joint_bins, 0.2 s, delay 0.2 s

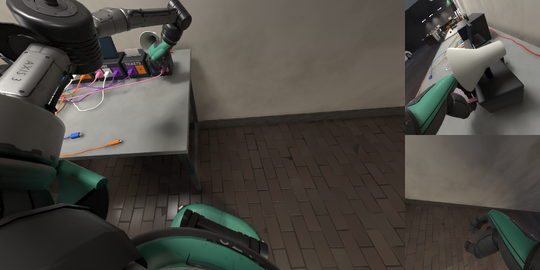R joints 149 84 -83 113 -90 109 -139, 392 -386 360, 1 1 -100, 96 -27 0, 24, tips 15 27 124, 24 66 125, 6 66 125, -10 40 66, -21 39 59. L joints 112 32 -120 51 79 -100 136, 631 423 51, 11 11 -99, 48 -88 -5, 7, tips 11 -41 123, 24 -61 125, 6 -65 125, -10 -42 56, -22 -42 51. Torso joints 175. Base. Head 21 46. Camera 161 28 385, 48 25 -84, 35 -93 -8

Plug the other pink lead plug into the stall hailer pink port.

128 128 128 128 128 128 128 63 128 128 128 128 128 128 128 128 128 128 128 128 128 128 128 126 125 128 121 128 129 125 0 129 128 127 128 129 128 128 128 128 128 128 128 128 128 128 128 128 128 128 128 128
